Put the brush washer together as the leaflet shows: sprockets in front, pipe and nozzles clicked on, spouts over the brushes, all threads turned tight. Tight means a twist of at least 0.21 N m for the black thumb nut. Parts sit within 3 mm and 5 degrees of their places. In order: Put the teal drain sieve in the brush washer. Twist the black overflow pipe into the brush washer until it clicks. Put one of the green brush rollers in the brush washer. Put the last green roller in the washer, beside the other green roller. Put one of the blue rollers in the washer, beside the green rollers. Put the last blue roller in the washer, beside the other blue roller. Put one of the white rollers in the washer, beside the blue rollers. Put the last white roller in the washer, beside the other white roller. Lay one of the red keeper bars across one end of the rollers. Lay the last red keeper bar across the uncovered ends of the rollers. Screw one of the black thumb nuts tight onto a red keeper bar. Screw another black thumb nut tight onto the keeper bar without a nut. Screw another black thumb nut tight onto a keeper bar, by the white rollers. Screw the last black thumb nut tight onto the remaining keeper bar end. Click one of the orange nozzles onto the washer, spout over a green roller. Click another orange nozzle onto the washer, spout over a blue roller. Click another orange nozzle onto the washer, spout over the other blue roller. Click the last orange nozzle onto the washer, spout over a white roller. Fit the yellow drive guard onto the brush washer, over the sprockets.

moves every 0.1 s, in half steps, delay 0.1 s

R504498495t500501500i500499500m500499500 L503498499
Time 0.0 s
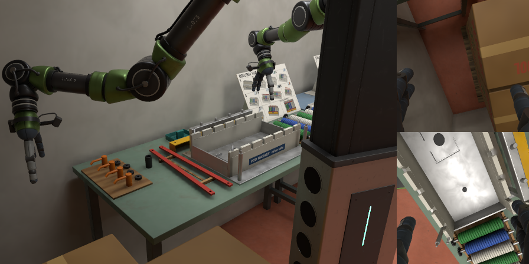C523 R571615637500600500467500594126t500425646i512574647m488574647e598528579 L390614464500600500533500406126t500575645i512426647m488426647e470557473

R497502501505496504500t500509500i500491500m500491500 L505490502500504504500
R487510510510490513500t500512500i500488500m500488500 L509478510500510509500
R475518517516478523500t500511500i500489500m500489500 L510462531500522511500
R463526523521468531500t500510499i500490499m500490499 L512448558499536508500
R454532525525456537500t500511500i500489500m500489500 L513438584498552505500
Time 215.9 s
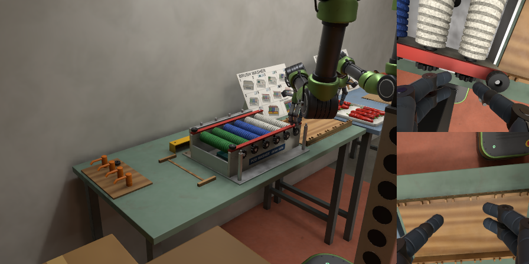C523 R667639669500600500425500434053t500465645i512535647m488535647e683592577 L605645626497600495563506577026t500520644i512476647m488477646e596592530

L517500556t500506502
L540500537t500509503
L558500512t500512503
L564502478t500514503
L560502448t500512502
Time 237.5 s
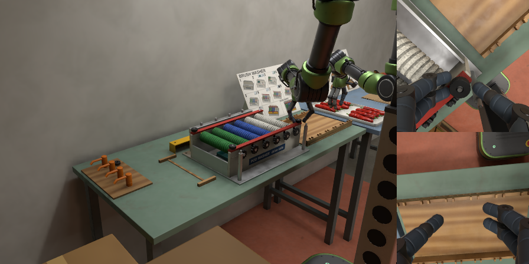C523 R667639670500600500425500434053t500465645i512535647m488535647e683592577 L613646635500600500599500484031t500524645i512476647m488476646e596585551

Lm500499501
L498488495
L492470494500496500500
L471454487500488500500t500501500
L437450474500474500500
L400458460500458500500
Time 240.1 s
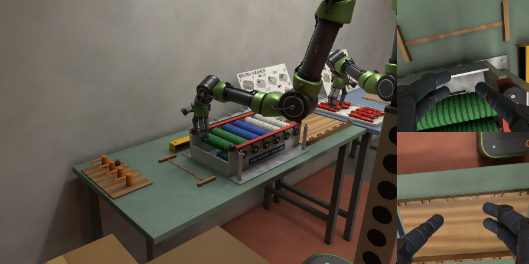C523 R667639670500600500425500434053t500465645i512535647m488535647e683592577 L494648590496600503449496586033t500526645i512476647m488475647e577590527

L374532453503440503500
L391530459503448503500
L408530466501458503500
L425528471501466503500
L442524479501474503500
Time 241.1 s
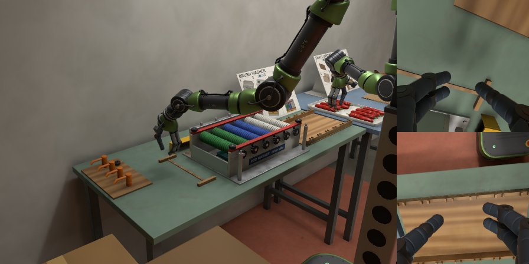C523 R667639670500600500425500434053t500465645i512535647m488535647e683592577 L466657580494600503418493556033t500526645i512476647m488475647e561584532

hold
hold
L503498499 B506504500
B515512500
B526521500
B536528499
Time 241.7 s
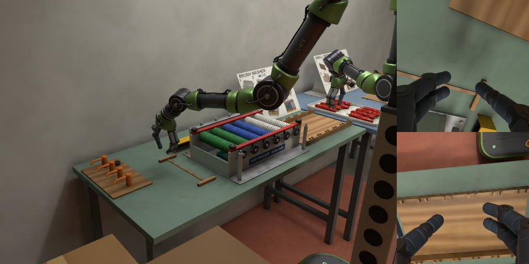C523 R662639671499600500425500434053t500465645i512535647m488535647e676592579 L461656581493600503418492557033t500526645i512476647m488475647e554584533

B544534499
B548538499
B550540500
B549539500
B545536500
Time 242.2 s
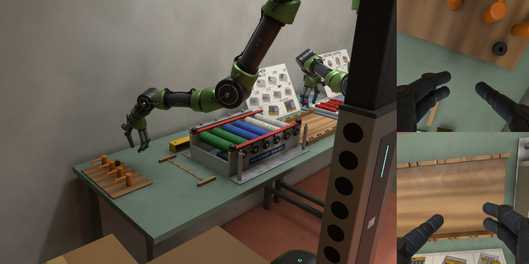C523 R629639677500600500425500434053t500465645i512535647m488535647e645592585 L428658588494600503418493557033t500526645i512476647m488475647e523584539

B538530499
B531524499
B521517500
B510508500
hold
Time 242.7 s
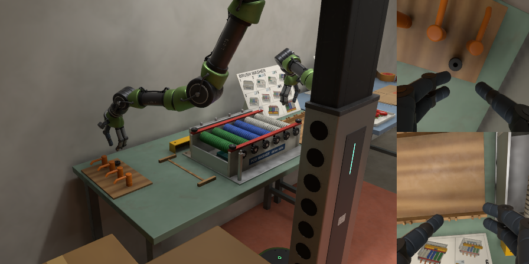C523 R611639680500600500425501434053t500465645i512535647m488535647e628592587 L410658592494600503418493557033t500526645i512476647m488475647e505584542

hold
hold
hold
hold
hold
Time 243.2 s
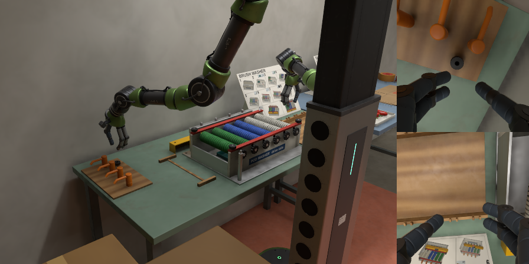C523 R612639680500600500424500434053t500465645i512535647m488535647e628592588 L412657592494600503418493557033t500526645i512476647m488475647e505584543

hold
hold
hold
hold
hold
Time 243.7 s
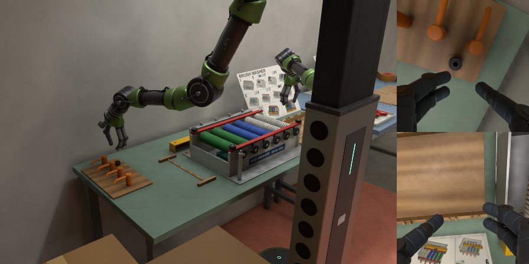C523 R612639680500600500424500434053t500465645i512535647m488535647e628592588 L411657591494600503418493557033t500526645i512476647m488475647e505584543

hold
L500512491498500495500
L500524485495498491500
L500532480494498489500
L500532485495498491500
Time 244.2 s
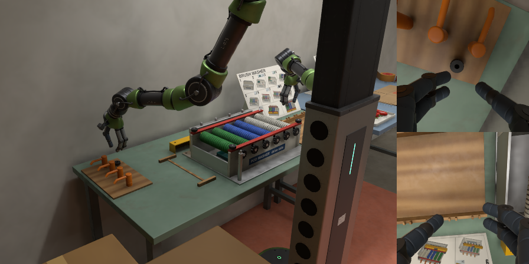C523 R612639680500600500424500434053t500465645i512535647m488535647e628592588 L411660590497600501417497556033t500526645i512476647m488475647e503583543

L500522489
hold
hold
hold
hold
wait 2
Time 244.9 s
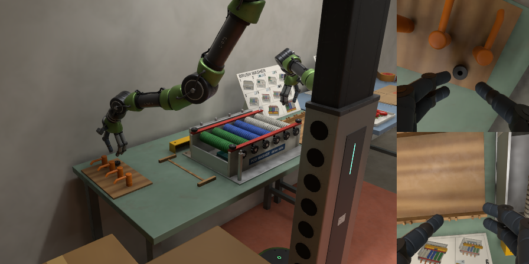C523 R612639680500600500424500434053t500465645i512535647m488535647e628592588 L411664589500600500417500556033t500526645i512476647m488475647e501582544

hold
L504498500
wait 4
L501512498
L501528498
L502542496498498499500
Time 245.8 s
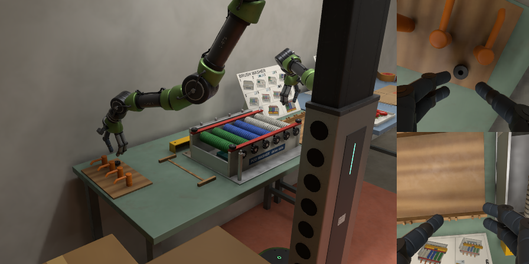C523 R612639680500600500424500434053t500465645i512535647m488535647e628592588 L411664589500600500417500556033t500526645i512476647m488475647e500582544

L502548496
L501546498
L501540498500500500500
L501530498
L503522497
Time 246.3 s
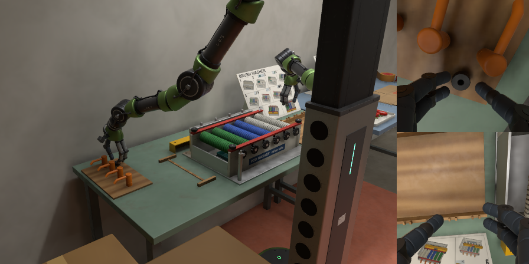C523 R612639680500600500424500434053t500465645i512535647m488535647e628592588 L411674589500600499417501556033t500526645i512476647m488475647e496579547

hold
hold
hold
Lt500497501i500505500m500505500
Lt500490501i500506500
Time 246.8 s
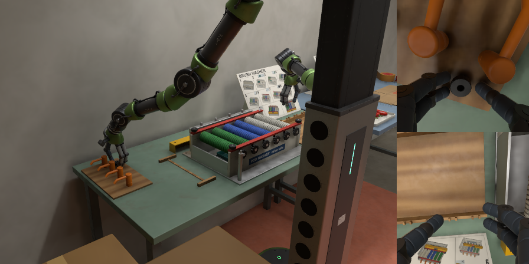C523 R612639680500600500424500434053t500465645i512535647m488535647e628592588 L411676588500600500417500556033t500526645i512476647m488475647e495578547

Lm500506500
Lt500494500i500506500m500506500
Lt500499500i500501500m500506500
L503500499t500494497i500504498m500504498
Lt500488495i500507497m500506497
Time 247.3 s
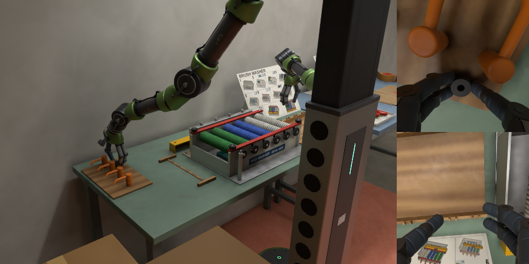C523 R612639680500600500424500434053t500465645i512535647m488535647e628592588 L411676588500600500417500556021t500519646i512481647m488481648e495578547

Lt500484493i500510496m500509496
Lt500486495
Li500511497m500510497
Lt500488496
hold
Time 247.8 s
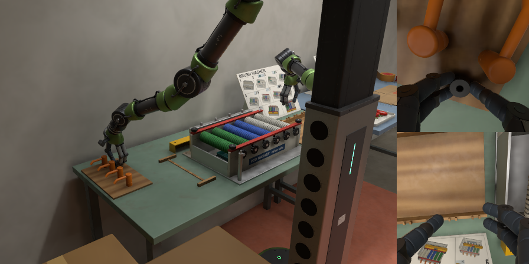C523 R612639680500600500424500434053t500465645i512535647m488535647e628592588 L411676588500600500417500556018t500516645i512481647m488481647e495578547

hold
L507480503500502500500
L518460508500504500500
L543440521500510500500
L572428536500518500500
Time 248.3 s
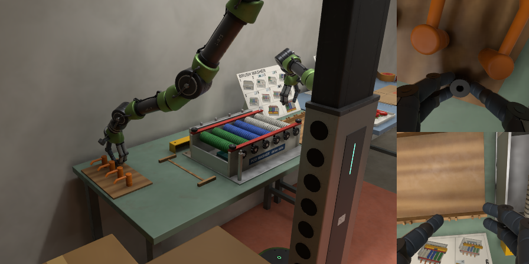C523 R612639680500600500424500434053t500465645i512535647m488535647e628592588 L412673589500600499418500557018t500516645i512481647m488481647e500581545

L601424553500526500500
L621424562500530500500
L635428571501534498500
L640434575501536498500
L643440577501538498500
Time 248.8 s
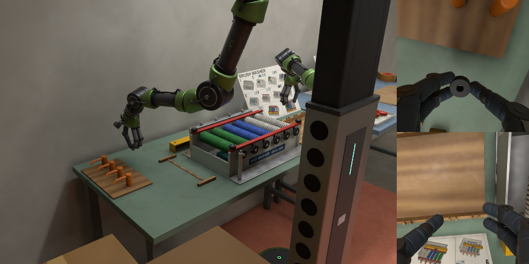C523 R612639680500600500424500434053t500465645i512535647m488535647e628592588 L433658601500600499429500571018t500516645i512481647m488481647e519589541

L645444577501540498500
L647446578501542498500
L649448579501544498500
L649452579501546498500
L651456580501546498500
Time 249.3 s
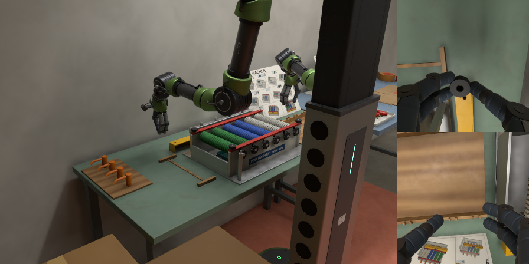C523 R612639680500600500424500434053t500465645i512535647m488535647e628592588 L462647616500600499452500588018t500516645i512481647m488481647e530591538

L651458580501546498500
L651460580501546498500
L650460582501546498500
L650462582501546498500
L652464582501546498500
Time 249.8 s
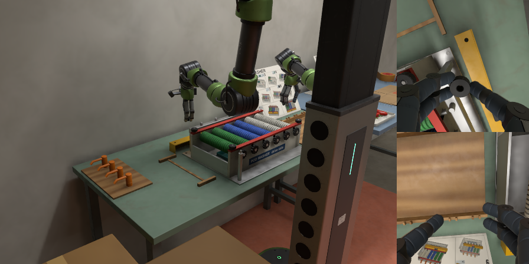C523 R612639680500600500424500434053t500465645i512535647m488535647e628592588 L491639633499600499481500598018t500516645i512481647m488481647e534592539

L652468581501546498500
L654470581501546498500
L654472581501546498500
L654474581501544498500
L652476582501542498500
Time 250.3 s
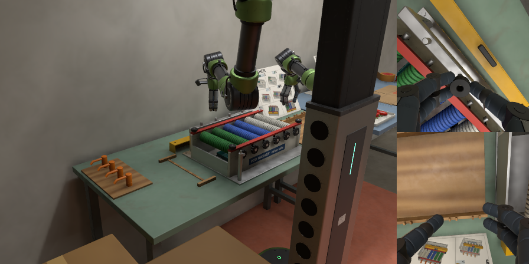C523 R612639680500600500424500434053t500465645i512535647m488535647e628592588 L521633649499600499513501599018t500516645i512481647m488481647e537590550

L652480581502542496500
L652486581502540496500
L648490576501538498500t500489496i500512496m500511496
L640496573501534498500
L628502567503530499500
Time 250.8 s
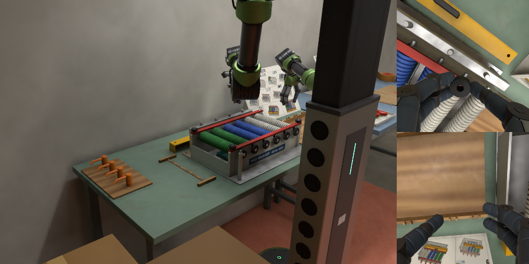C523 R612639681500600500424500434053t500465645i512535647m488535647e628592588 L551630666500600499540501592018t500516645i512481647m488481646e543584566

L614510559503526499500
L596516549503520499500
L579524539501516498500
L554530526501512498500
L533532515
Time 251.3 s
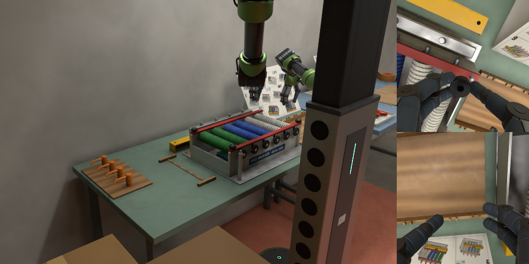C523 R612639681500600500424500434053t500465645i512535647m488535647e628592588 L572634677500600500554500584018t500517645i512481647m488481646e549576578

L517524505
hold
hold
hold
L499498497
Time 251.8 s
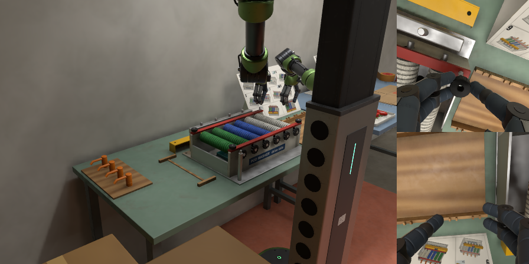C523 R612639681500600500424500434053t500465645i512535647m488535647e628592588 L575637679500600500556500583018t500517645i512481647m488481646e550575579

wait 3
L497498497
hold
L497498497
hold
hold
L499500497
L499506497499500502500
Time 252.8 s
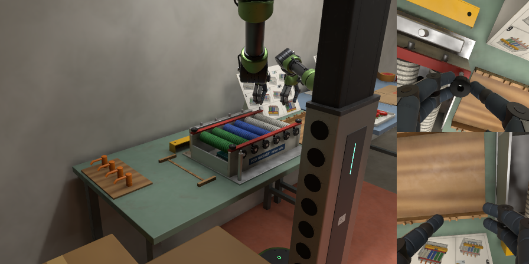C523 R612639681500600500424500434053t500465645i512535647m488535647e628592588 L575637679500600500556500583018t500517645i512481647m488481646e550576579

L499510497498500504500
L501512498
L501512498498500504500
L501512498498500504500
L499514497
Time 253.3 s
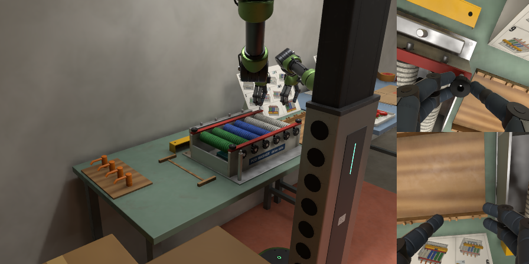C523 R612639681500600500424500434053t500465645i512535647m488535647e628592588 L575640679498600499556502583018t500517645i512481647m488481646e551575580

L499514497498500504500
L499514497
L501514498
L501514498
L500514496
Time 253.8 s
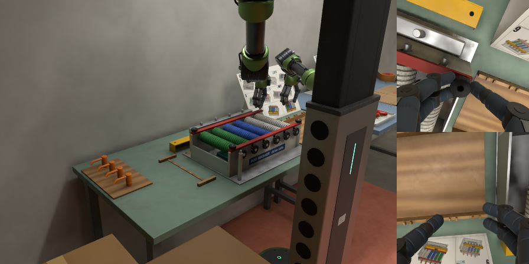C523 R612639681500600500424500434053t500465645i512535647m488535647e628592588 L575643679496600498555504583018t500517645i512481647m488481646e551574582

L500514496
L499510497
hold
L499502497
hold
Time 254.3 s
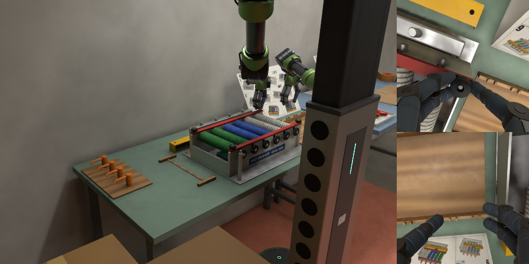C523 R612639680500600500424500434053t500465645i512535647m488535647e628592588 L575645679497600498555504583018t500517645i512482647m488481646e551573582

hold
L499500497501500498500t500492498i500508497m500507498
L500498496503500497500t500498499i500502499m500502499
L500498496504500495500t500501500i500499500m500499500
L500498496t500502500i500498500m500498500
L497498492496500498500t500503500i500497500m500497500
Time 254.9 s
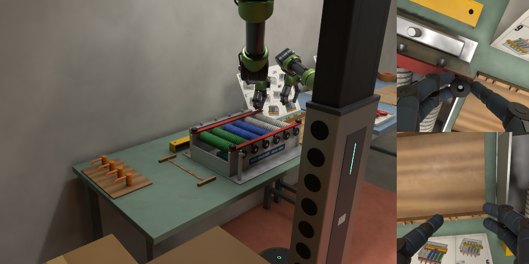C523 R612639681500600500424500434053t500465645i512535647m488535647e628592588 L575645679498600500556501583022t500519645i512480647m488480646e551574581

L498496486491500505500t500505500i500496500m500496500
L507496468t500506500
L516496450t500506500m500499500
L506498437
L487498440
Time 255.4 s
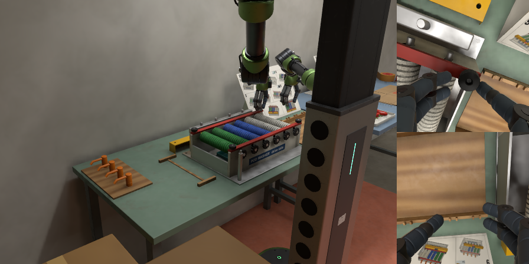C523 R612639681500600500424500434053t500465645i512535647m488535647e628592588 L576645673496600496556506583034t500528646i512476647m488476646e551577576

L460498458
L441498485t500499499
L443498516t500498499
L451500542499500502500t500498500
L481500557
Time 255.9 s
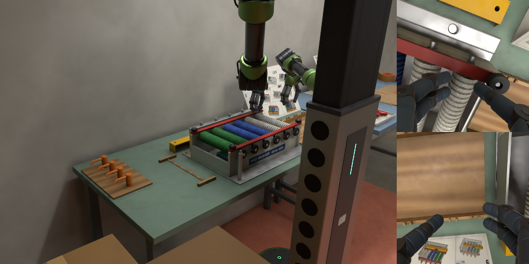C523 R612639680500600501424500434053t500465645i512535647m488535647e628592588 L568644670496600496556506583027t500520643i512476647m488476646e548580573

L510502557t500506502
L539500541t500508503
L556500516t500511503
L563500482t500510503
L556500453t500507501
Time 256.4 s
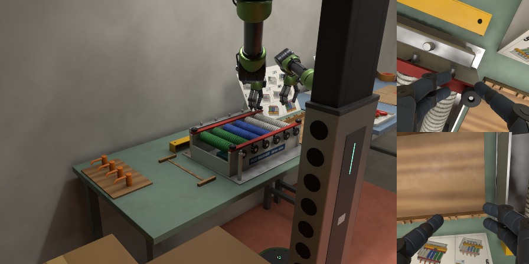C523 R612639681500600500424500434053t500465645i512535647m488535647e628592588 L572645678496600495555506583035t500529646i512476647m488476646e550575581

L526500437t500502500
L491498441t500499500
L458500462t500496499
L440500487t500495499
L444500517
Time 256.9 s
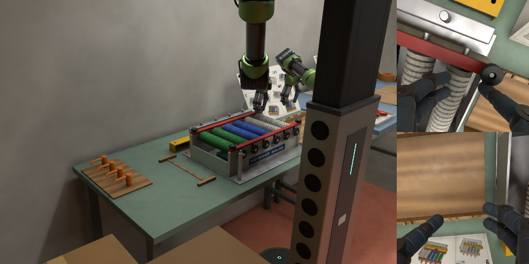C523 R612639680500600500424500435053t500465645i512535647m488535647e628592588 L572645668496600495556506582034t500527646i512476647m488476646e549581571

L455498543t500497500
L484500556
L512500558t500505502
L538500539t500508502
L557500514t500511502
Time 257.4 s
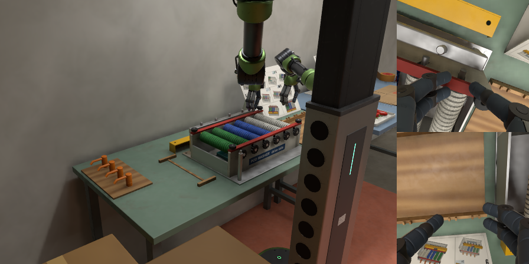C523 R611639681500600500425500434053t500465645i512535647m488535647e628592588 L567645677496600495556506583025t500519644i512476647m488476646e548575580

L563498482t500511502
L558500453t500508501
L528500438
L494498440t500499500
L458500462t500496499
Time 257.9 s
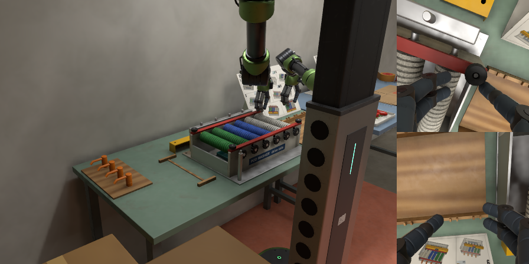C523 R613639680500600500424500435053t500465645i512535647m488535647e628592588 L576645670496600495556506583037t500530646i512476647m488476646e551579574

L440500487t500495499
L444500517
L455498542t500498500
L485500554
L510500557t500505502
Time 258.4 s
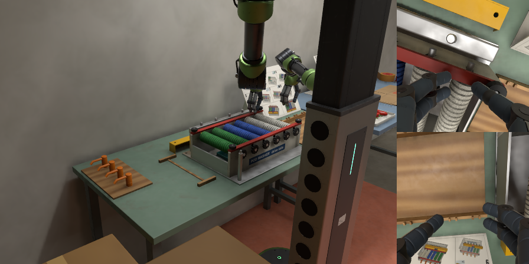C523 R612639680500600500425500434053t500465645i512535647m488535647e628592588 L566645672496600495556506583025t500519644i512476647m488476646e547578575

L537500540t500508502
L555500520501500498500t500511503
L553500508506500496500t500511503
L543502502510500493500t500508502
L523500502510500493500
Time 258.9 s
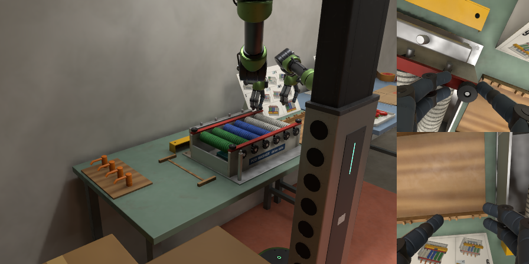C523 R612639681500600500424500434053t500465645i512535647m488535647e628592588 L574646678497600497556504583036t500529647i512476647m488476646e551574581

Lt500498499
L499500502503500497500t500495499
hold
Lt500497499
hold
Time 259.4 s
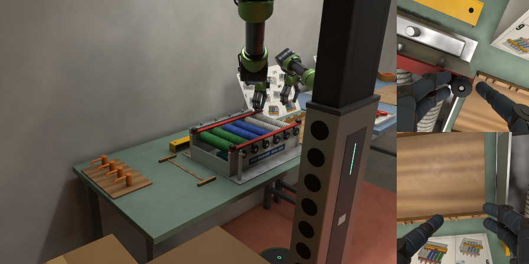C523 R612639681500600500424500434053t500465645i512535647m488535647e628592588 L575646679500600500556500583032t500526646i512476647m488476646e550575580

hold
hold
L502498496
L502498496
hold
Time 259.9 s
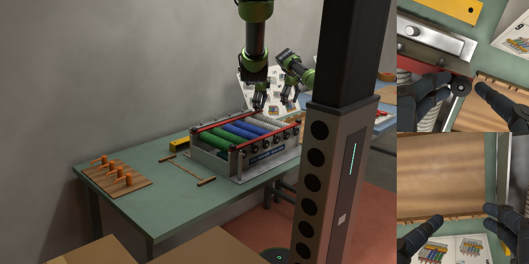C523 R612639680500600500424500434053t500465645i512535647m488535647e628592588 L575646679500600500556500583031t500525645i512476647m488476646e550575580

hold
hold
L499496493494500504500
L497494488490500507500
L505494469490500507500
L514498449
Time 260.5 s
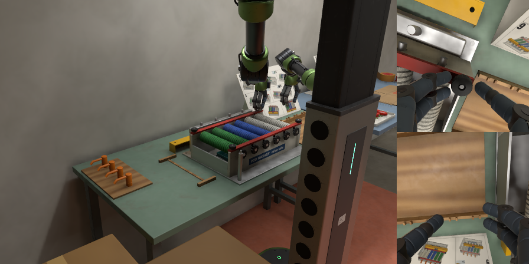C523 R612639680500600500424500434053t500465645i512535647m488535647e628592588 L575645678498600497556504583031t500525645i512476647m488476646e551574581

L506500437
L487500440
L460498458
L441498485
L443498514
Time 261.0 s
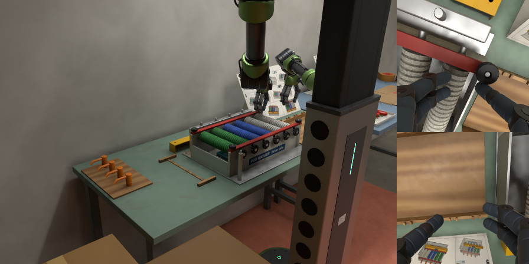C523 R612639680500600500424500434053t500465645i512535647m488535647e628592588 L573645668496600495556506583032t500525645i512476647m488476646e549581571

L454500541500500500500
L484500556
L510500557t500506502
L539500541t500509503
L556500516t500512503
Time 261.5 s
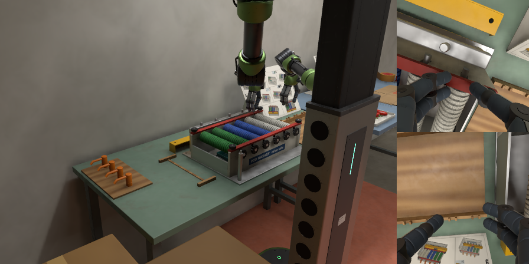C523 R612639681500600500425500434053t500465645i512535647m488535647e628592588 L567645676496600495556506583024t500517643i512476647m488476646e548575580

L563500482t500512503
L559500452t500508502
L528500438
L493496442t500499500
L458498462t500495499
